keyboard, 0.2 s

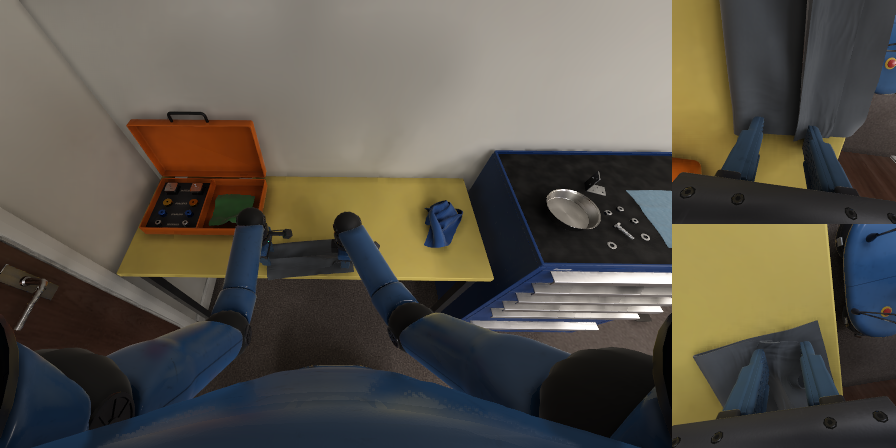R 31 871 414, 0 100 1, -5 1 -100, 35. L -236 871 428, 0 100 1, -5 1 -100, 43. Base. Head 0 57. Camera 887, 0 84 54, 100 0 0

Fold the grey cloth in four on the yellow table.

R> s2 x1 L> s2
